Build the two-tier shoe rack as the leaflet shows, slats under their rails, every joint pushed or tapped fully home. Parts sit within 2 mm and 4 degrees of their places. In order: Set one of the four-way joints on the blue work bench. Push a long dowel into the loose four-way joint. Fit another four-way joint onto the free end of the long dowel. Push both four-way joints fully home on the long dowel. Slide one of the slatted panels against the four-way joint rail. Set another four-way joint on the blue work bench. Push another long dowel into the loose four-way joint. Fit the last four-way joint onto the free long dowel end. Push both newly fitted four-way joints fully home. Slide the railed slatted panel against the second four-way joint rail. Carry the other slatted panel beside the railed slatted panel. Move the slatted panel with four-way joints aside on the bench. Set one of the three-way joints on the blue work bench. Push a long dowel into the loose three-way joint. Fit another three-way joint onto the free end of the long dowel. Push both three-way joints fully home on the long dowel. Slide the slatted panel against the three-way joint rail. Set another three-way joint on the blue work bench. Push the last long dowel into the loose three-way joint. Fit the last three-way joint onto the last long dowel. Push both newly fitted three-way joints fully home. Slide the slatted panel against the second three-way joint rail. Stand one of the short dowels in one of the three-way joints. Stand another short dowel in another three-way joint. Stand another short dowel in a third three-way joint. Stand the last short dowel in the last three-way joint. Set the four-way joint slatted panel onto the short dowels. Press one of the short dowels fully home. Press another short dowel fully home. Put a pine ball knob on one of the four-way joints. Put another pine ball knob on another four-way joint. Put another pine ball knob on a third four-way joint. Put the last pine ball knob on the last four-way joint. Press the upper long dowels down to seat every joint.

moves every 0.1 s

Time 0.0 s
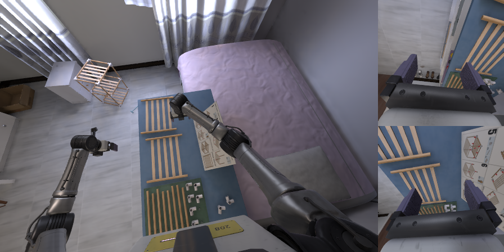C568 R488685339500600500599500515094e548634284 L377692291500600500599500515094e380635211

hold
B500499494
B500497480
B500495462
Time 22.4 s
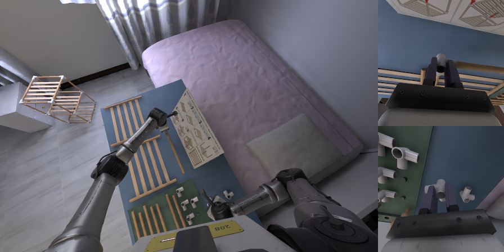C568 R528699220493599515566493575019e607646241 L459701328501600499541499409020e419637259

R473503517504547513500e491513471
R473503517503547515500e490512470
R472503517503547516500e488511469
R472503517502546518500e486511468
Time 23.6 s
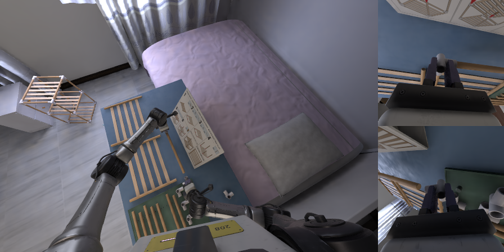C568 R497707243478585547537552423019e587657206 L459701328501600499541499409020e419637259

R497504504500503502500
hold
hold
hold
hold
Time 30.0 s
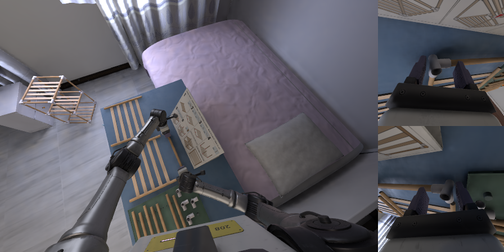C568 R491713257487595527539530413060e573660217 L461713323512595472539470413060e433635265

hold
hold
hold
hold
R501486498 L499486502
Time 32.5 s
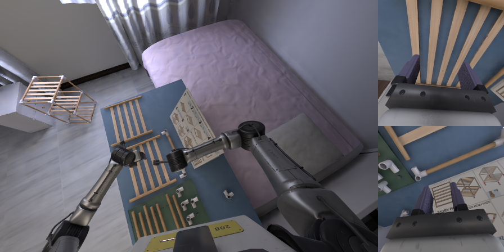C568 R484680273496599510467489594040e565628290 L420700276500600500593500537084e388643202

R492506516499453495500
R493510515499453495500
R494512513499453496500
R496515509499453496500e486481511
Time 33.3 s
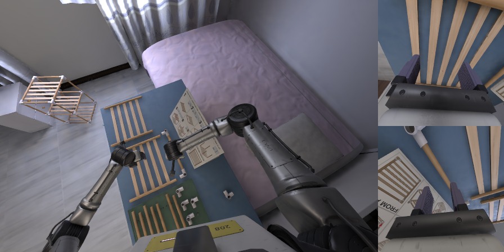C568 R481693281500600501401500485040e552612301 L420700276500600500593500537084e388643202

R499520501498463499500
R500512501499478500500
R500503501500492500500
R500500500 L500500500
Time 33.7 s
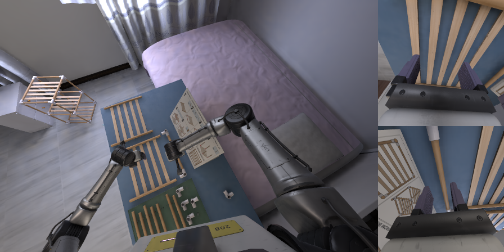C568 R481697281500600500409500458040e549611301 L420700276500600500593500537084e388643202

hold
hold
hold
hold
R496510509500500500488 L503511491
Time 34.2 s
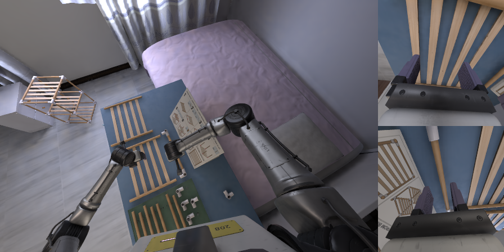C568 R480698281500600500409500459040e549611301 L420700276500600500593500537084e388643202

R491519517 L507522482
R489523520 L509527477
R489523519500501500500 L508526480
R493524513 L505526488
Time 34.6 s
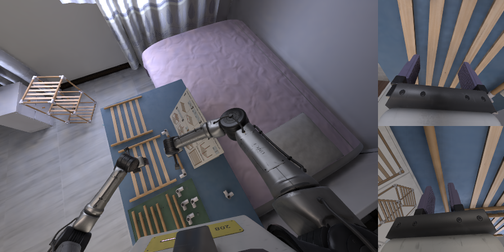C568 R476707289500600500409500459028e544616297 L423711268500600500593500537084e391644196

R497524504 L502525496
R500521500 L501521499
R500515499 L500514500
R500507500 L500507501
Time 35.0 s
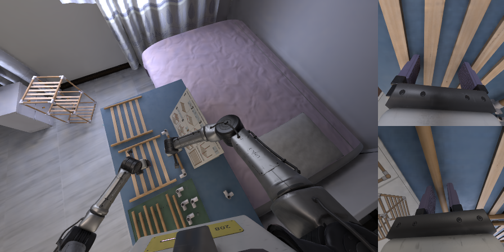C568 R476715290500600500409500459028e542621293 L423719267500600500593500537084e394646196

R500502500500500500472 L500502501500500500460
L500502500500500500460
R500501501 L500502500500500500460
L500502500500500500460
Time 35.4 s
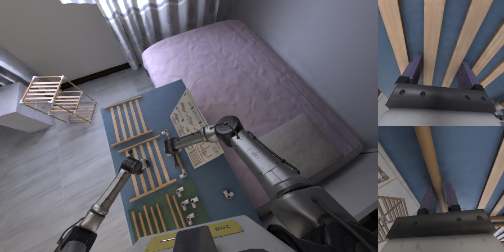C568 R476716290500600500409500459019e541621293 L423720267500600500593500537072e394646196

L500502500500500500460
L500502500500500500490
L500502500500500500490
L500502500500500500490
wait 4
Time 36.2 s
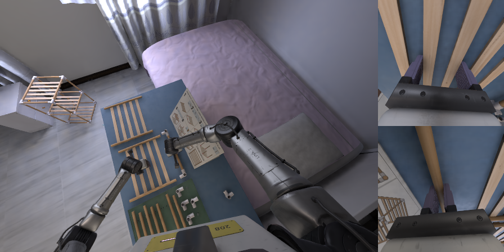C568 R476716290500600500409500459014e541622293 L423720267500600500593500537070e394646196

hold
L500500500
L500497500499500501500
L502488501498499505500
L504479502496498509500
L506475503495498512500
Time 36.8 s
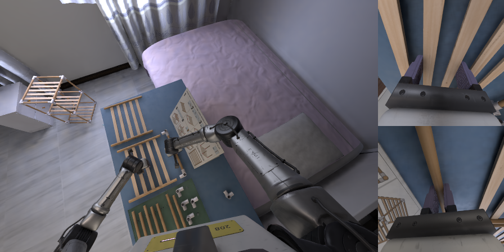C568 R476716290500600500409500459014e541621293 L424715267493600497592508538070e395647197

L507474504494499513500
L509475504494499512500
L509477504495498511500
L505486502497499507500
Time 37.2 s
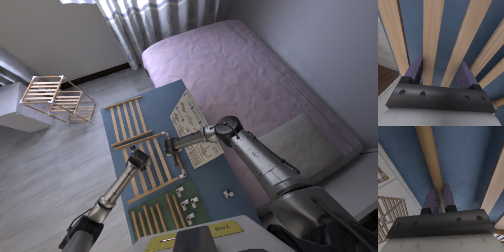C568 R476716290500600500409500459014e541622293 L427705269475596489588528539070e398649204

L502495501
hold
hold
L500500500
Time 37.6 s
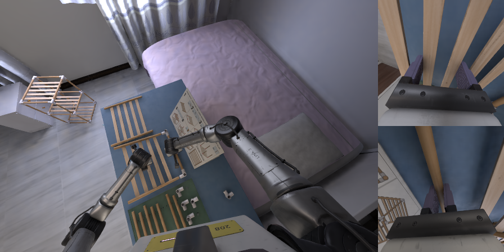C568 R476716290500600500409500459014e541622293 L428704269473595488587530539070e399649205

hold
hold
hold
L502502501
L504503502
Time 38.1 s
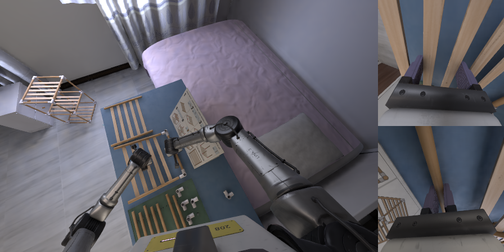C568 R476716290500600500409500459014e541622293 L428704269473595488587530539070e399649205

L505502503
L504500502
L502499502
L501498503
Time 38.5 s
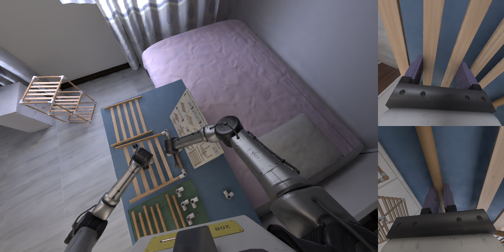C568 R476716290501600500408500460014e541621293 L429705270472595488587530539070e400650206

L501498502
L501498500
L502499498
L502499497
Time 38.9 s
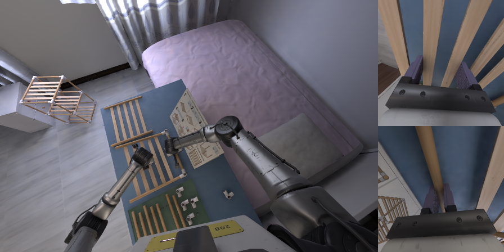C568 R476716290501600500409500459014e541621293 L430704270473595488587530539070e400650206

L501498500
L499498503500500499500
L499500503501501497500
R500500500 L499505500503500495500
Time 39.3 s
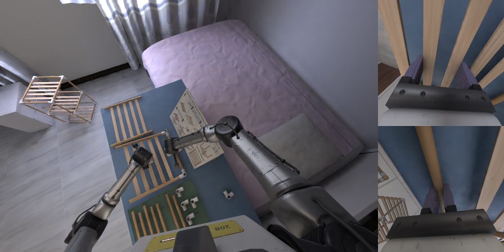C568 R476716290500600500409500460014e541621293 L430704270474596488588529538070e400650206

L501513498506499490500
L501520499507500487500
L501524501507500486500
L502523502507500487500
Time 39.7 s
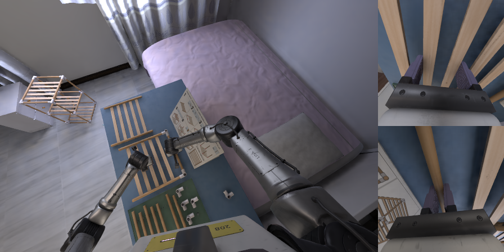C568 R476716290500600500409500459014e541621293 L430712270491599496591510540070e399649200

L506514503504500492500
L509504504
L511500506
L510500505
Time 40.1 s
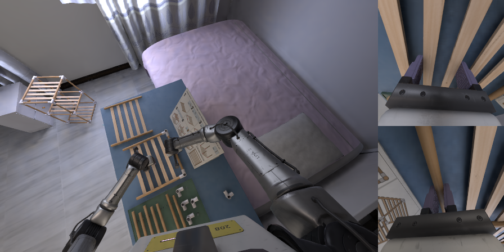C568 R476716290501600500409500459014e541622293 L434716271498600499591502540070e401650200

L506501503500500499500
L503502501
L500505500501500497500
L498507499502500495500
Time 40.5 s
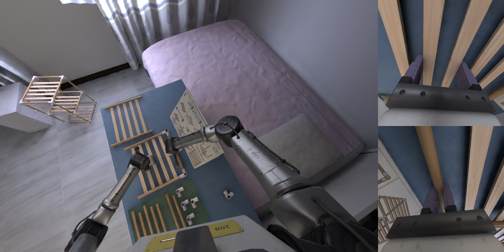C568 R477716290501600500409501460014e542621293 L434717272500600500591500540070e401651200

L498505498
hold
hold
hold
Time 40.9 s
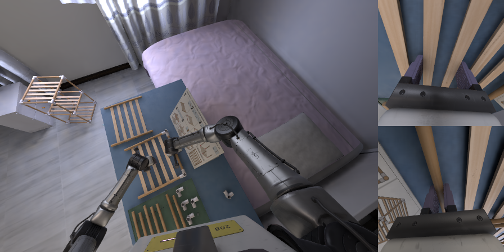C568 R476716290501600500409501460014e541622293 L434718272503600502591496540070e401650199

L500500500
R500500500500500501520 L500501500500500500514
hold
R500499500 L500500500
hold
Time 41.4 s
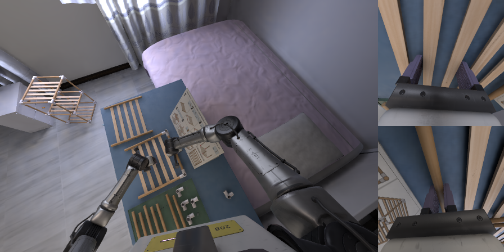C568 R476716290500600499409500460014e542622293 L434719272503600502591496540079e401650199

hold
hold
hold
hold
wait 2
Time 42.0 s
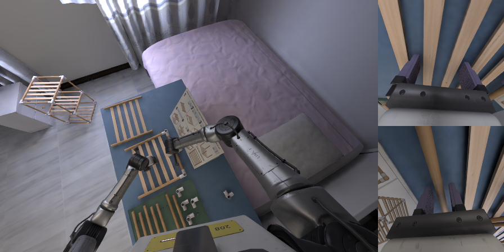C568 R476716290500600500409500460034e542621293 L434719272503600502591496540084e401650199

R500487500 L500486500
R500474500e504482513 L502473499500501500466
R499467501e505477516 L511467492500507500500
R500470501e506482513 L522468482500515500500
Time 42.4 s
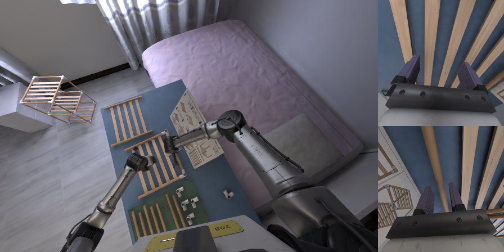C568 R476707290500600500409500459034e544616297 L436709270503600502593496537084e398649197

R501482499 L535477471500524501500
L544486464500530501500
L548491461500532501500
R500500500 L549492461500532501500
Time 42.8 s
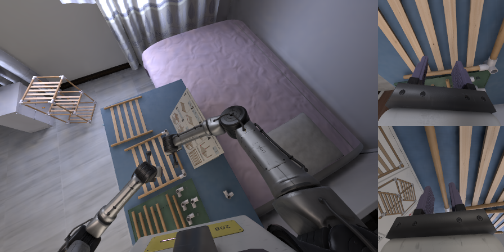C568 R476702290500600500409500460034e545613299 L453702256502600501600498497050e398648194

L549493462500532501500
L549493462500532500500
L549492461500532500500e516508506
L548492461500532501500
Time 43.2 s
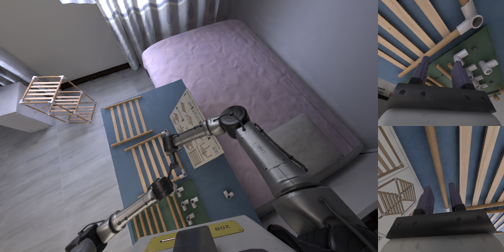C568 R476702290500600500409500460034e545613299 L473698239501600501587499451050e403651195

L548492462500532501500
L548493463499531500500
L543496466499528500500
L536500471500524501500
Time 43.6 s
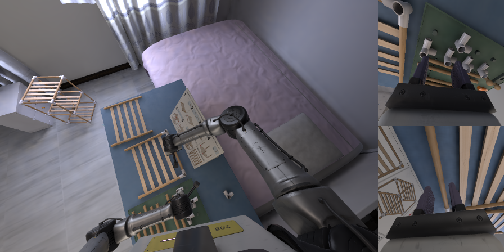C568 R476702290500600500409500460034e545613299 L493696222501600500557500418050e415656198

L524509481500517501500
L514515489499510500500
L505512496
hold
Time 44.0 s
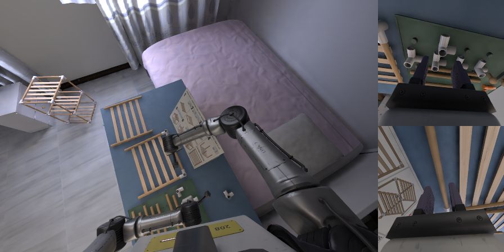C568 R476702290500600500409500460034e545613299 L500700216499600500541500409050e420658199

L500501500
hold
hold
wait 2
L505513502500501500484
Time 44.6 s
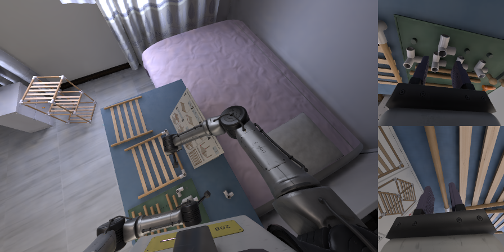C568 R476702290500600500409500460034e545613299 L500701216500600500542500409050e420658198

L510526504
L508525504
L503516502500500499460
L500508500500500499463
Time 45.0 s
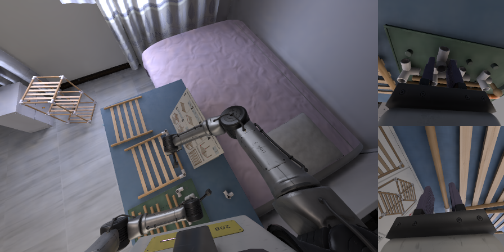C568 R476702290500600500409500460034e545613299 L503710218500600499541499409024e423659199

hold
hold
L500486500
L497471501e496499504
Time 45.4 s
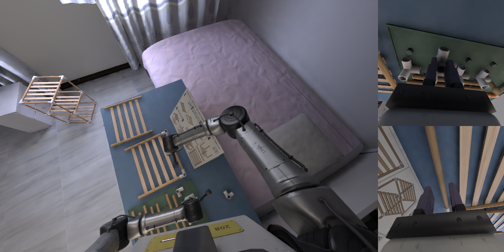C568 R476702290500600500409500460034e545613299 L503706218501600499541499409020e423659199

L483465505
L466468510
L448479515
L438491518
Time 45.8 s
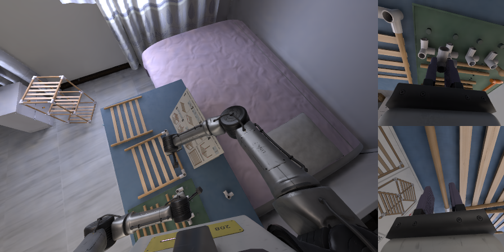C568 R476702290500600500409500460034e545613299 L487695223501600499541499409020e411655201

L434497520
L434498520
L435499519
L435499519
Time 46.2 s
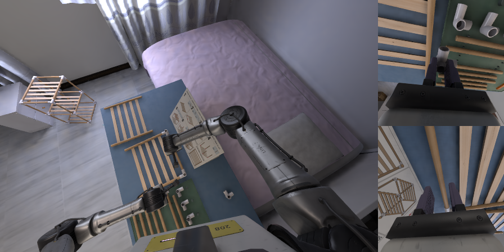C568 R476702290500600500409500460034e545613299 L459694232501600499541499409020e386641202

L435498519
L435498519501500501500e457452500
L435499519
L436499519
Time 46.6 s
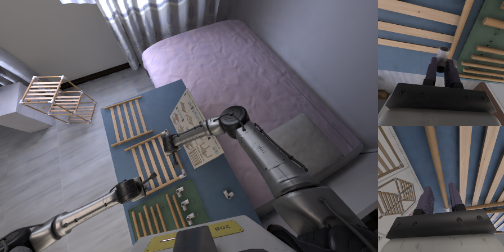C568 R476702290500600500409500460034e545613299 L431694240500600500541500409020e367620201

L440498518
L448498515
L469499510
L490500503
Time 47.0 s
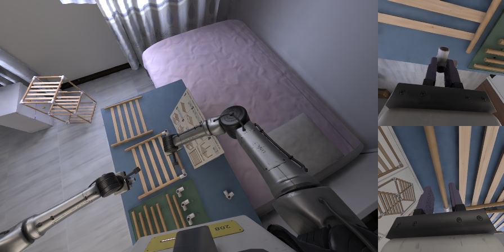C568 R476702290500600500409500460034e545613299 L413693246500600500541500409020e359606200

hold
hold
hold
hold
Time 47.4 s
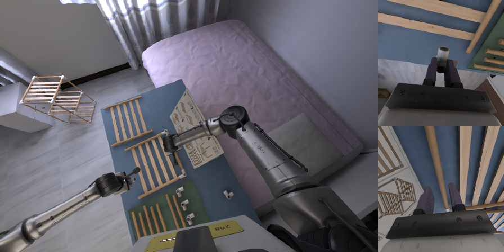C568 R476702290500600500409500460034e545613299 L413693246500600500541500409020e359606200

B499502499
B498508496
B496516492
B493525487
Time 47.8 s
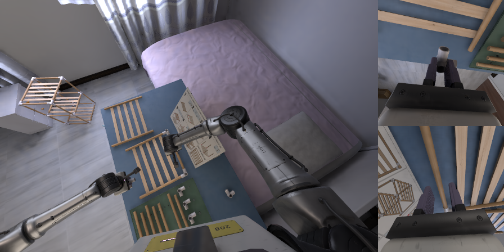C568 R476702290500600500409500460034e545613300 L414693246500600500541500409020e360607200

B490533483
B488541479
B486548476
B483553472
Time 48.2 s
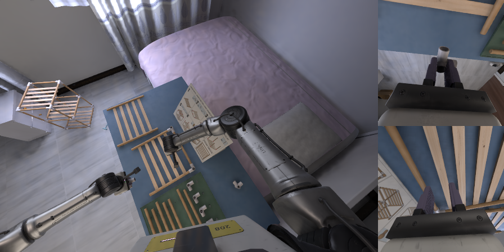C568 R476702290500600500409500460034e546613301 L414693246500600500541500409020e362607200

B480558470
B477561468
B475563466
B473565465
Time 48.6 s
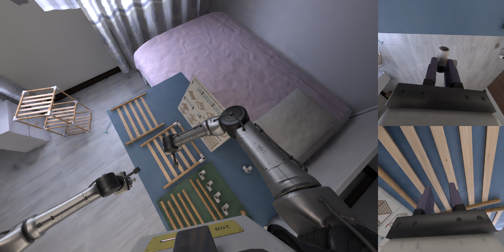C568 R476702290500600500409500460034e547613302 L414693246500600500541500409020e362606200

B471565465
B469563466
B468560466
B469557468
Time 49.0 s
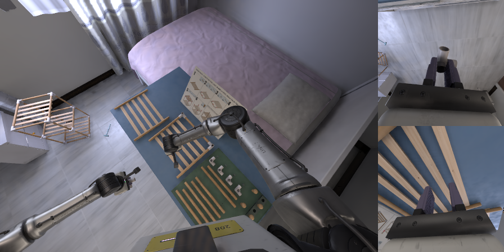C568 R476702290500600500409500460034e546613302 L414693246500600500541500409020e362606201

B470553470
B471547473
B473541475
B476534479
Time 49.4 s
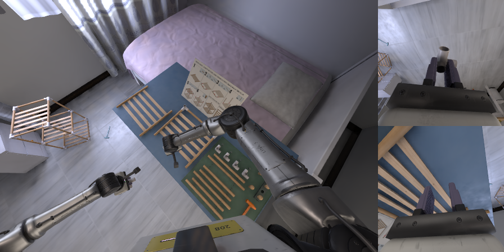C568 R476702290500600500409500460034e546613301 L413693246500600500541500409020e361606201

B480528483
B485521487
B490514491
B495507495
